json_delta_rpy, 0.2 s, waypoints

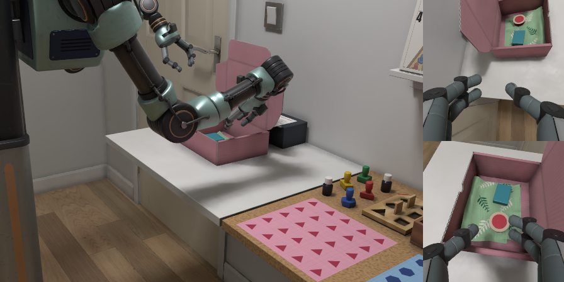R 529 -91 113, -4 65 -76, 98 18 10, 43, tips 0 -30 145, 12 30 147, -12 30 147. L 563 270 216, 32 -54 -78, -94 -7 -33, 34, tips 0 26 145, 12 -25 146, -12 -25 147. Base. Camera -291 -1184 561, 52 78 -35, 84 -55 3

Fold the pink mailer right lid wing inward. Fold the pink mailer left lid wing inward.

{"right": {"position": {"x": -3.3, "y": -55.1, "z": 24.1}, "rotation": {"roll": -0.6, "pitch": 0.1, "yaw": -1.8}, "grip": 0.30, "thumb": {"thumb_x": 0.0, "thumb_y": 3.4, "thumb_z": -0.5}, "index": {"index_x": 0.0, "index_y": -3.4, "index_z": -0.5}, "middle": {"middle_x": 0.0, "middle_y": -3.4, "middle_z": -0.5}}, "left": {"position": {"x": 18.8, "y": -15.5, "z": -0.3}, "rotation": {"roll": -0.4, "pitch": 3.0, "yaw": 0.0}, "grip": 0.26, "thumb": {"thumb_x": 0.0, "thumb_y": -0.2, "thumb_z": 0.1}, "index": {"index_x": 0.0, "index_y": 0.3, "index_z": -0.3}, "middle": {"middle_x": 0.0, "middle_y": 0.8, "middle_z": -0.5}}, "base": {"forward": 0.0, "left": -0.3, "turn_left": 0.0}}
